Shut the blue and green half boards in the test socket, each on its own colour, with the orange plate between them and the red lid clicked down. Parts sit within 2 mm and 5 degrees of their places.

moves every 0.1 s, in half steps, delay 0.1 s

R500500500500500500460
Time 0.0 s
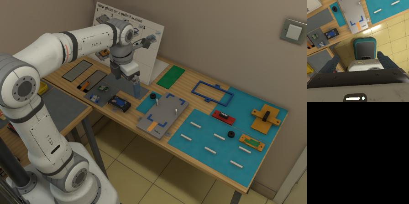C548 R466690441500600499559500419110e416604366

R489510512500496500460
R472528532501490498460
R457544550501474498460
R447552558502456501460
R440556563502446501460
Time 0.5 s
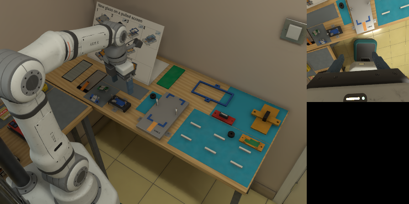C548 R457698450500600500573500432072e419604372

R441558566500442500464
R441558566500438500500
R441558566502438501500
R439558565502438501500
R440558567500438500500
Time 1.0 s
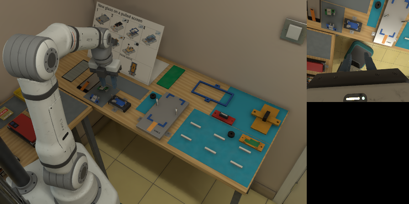C548 R441714467500600500598500481036e423606389

R440558567500440500500
R441558566502440501500
R439558565502438501500
R440558567502438501500
R441562566502440501500
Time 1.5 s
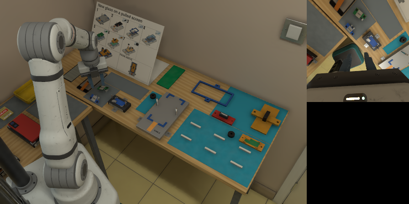C548 R425730485500600499593500538036e421613412

R443564563500440500500
R449570557500444500500
R455576549502452501500
R467572536502468501500
R482558519503484500500
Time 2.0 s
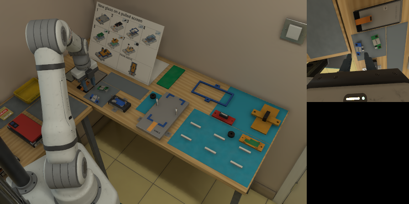C548 R412749499500600499566501575036e415625432

R494538508
hold
hold
hold
R500502500
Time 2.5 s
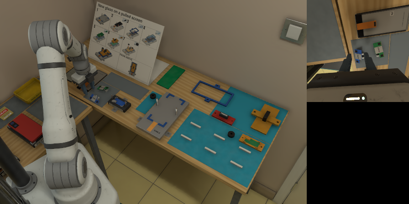C548 R411754500500600500564500576036e415628435

R502514501
R502528501
R503536500
R501538498
R500534500
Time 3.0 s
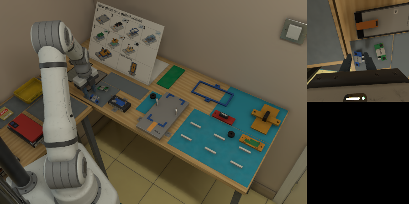C548 R412760500500600500564500576036e415630438

R499526502
R500516500
R501510498
R500504500
hold
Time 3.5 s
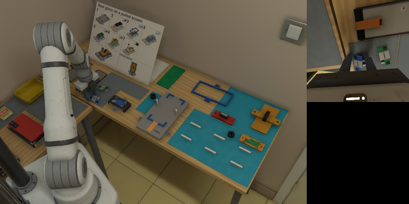C548 R412766500500600500565500576036e415634441

hold
hold
R500500500
R500500500500500500485
hold
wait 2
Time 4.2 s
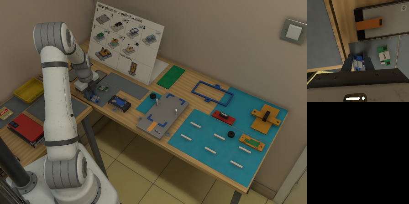C548 R411766500500600500565500576026e415634441

hold
R493498503
R487496505
R479496509
R475498511
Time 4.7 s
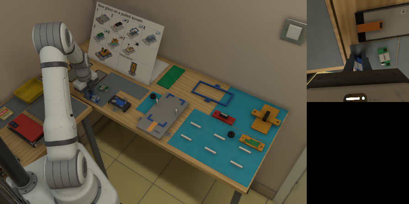C548 R410766500500600500564500576021e414634441

R479502512
R484504508499500502517
R492504504
hold
hold
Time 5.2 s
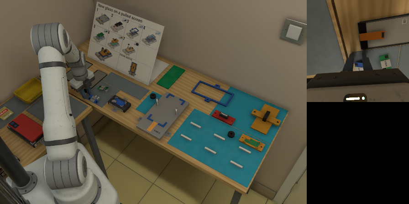C548 R405766503500600500565500576032e412636443

hold
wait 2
R503498500
R508496496
R513496492
R515498489
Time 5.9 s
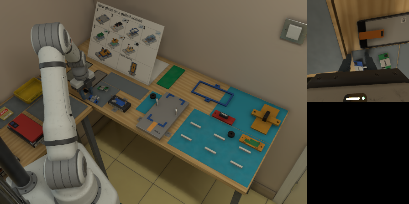C548 R407766502500600500564500576038e412635442

R516500487
R515502489
R510502493
R506502495
R502502497
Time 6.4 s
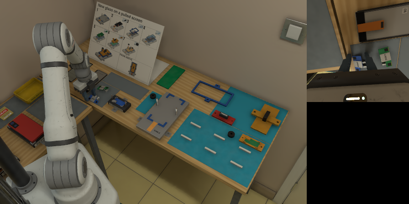C548 R410766500500600500565500576038e414634441

hold
hold
hold
R502500497501490498500
R503500492501482498500
R503500492500484500500
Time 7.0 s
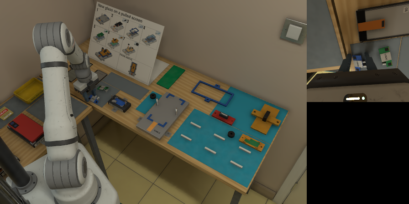C548 R411766499500600500561500579038e414633441

R502500497500490500500
R501500498
hold
R498500499500500500484
hold
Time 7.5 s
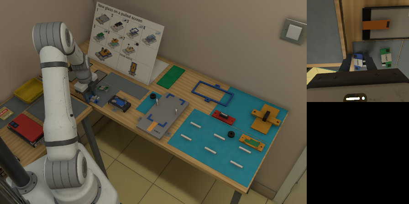C548 R411766498500600500556500583038e414633441

R500500500
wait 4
R502500501500500500495
hold
hold
hold
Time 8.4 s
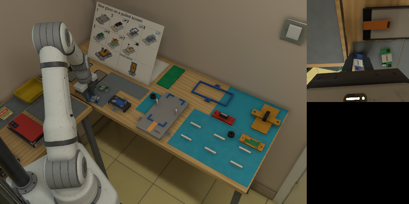C548 R411766498500600500556500583026e414633441

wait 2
R498498503
R494498505
R487498511
R481498513
R481500513
R486502510500500500511
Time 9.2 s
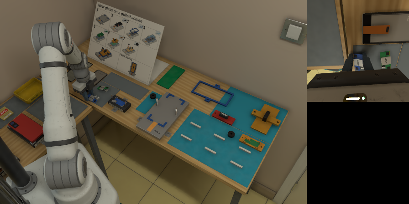C548 R407766500500600500555500583026e412634442

R494502505
hold
hold
hold
hold
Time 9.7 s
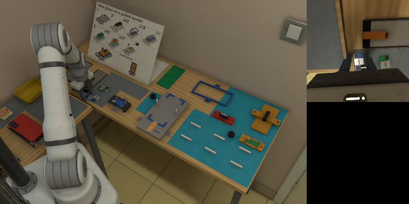C548 R406766501500600500555500583037e412635442

R505498496
R509496494
R516498492
R520500490
R516502492
R511502495
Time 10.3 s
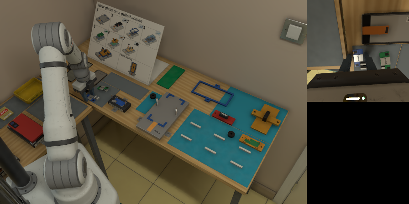C548 R410766499500600500556500583037e414634441

hold
hold
hold
R500500500500500500485
hold
hold
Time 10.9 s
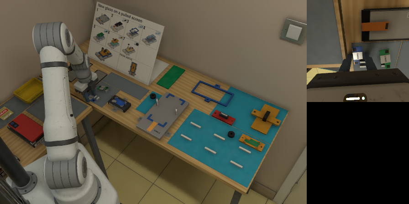C548 R411766499500600500555500583034e414634441

hold
hold
hold
R502482504500500500494
R503452502
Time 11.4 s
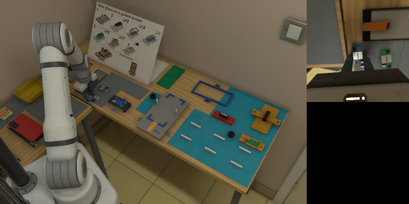C548 R410766499500600500556500583027e414633440

R506432499500514500500
R511430495500538500500
R516444494500560500500
R520460492500572500500
R520472492500576500500
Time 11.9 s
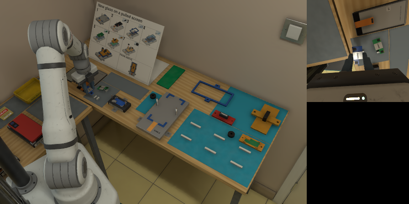C548 R413750498500600500579500561027e416625431

R523478492499576502500
R526482491499576502500
R529486491500576500500
R530488489500576500500
R531492488500578500500
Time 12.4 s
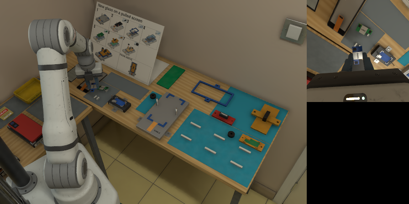C548 R419745496500600500600500501027e419622428

R533494489500578500500
R530496489500576500500
R530498489500576500500
R533498489500576500500
R533500489499576502500
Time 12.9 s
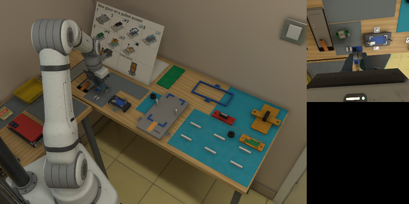C548 R427744493500600500575500434027e423621425

R533500489500578500500
R531502490500578500500
R531502490502576501500
R531504488502576501500
R531506488500576500500
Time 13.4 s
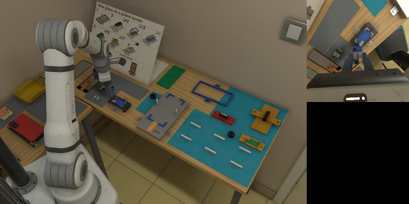C548 R437744490500600500506500400027e427620423

R531508490500576500500
R533512492500576500500
R530520489500562500500
R523534492500538500500
R515532496500518500500
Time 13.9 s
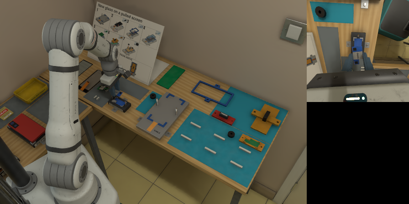C548 R445748487500600500445500416027e431622425

R507516497500508500500
hold
hold
hold
R497516500
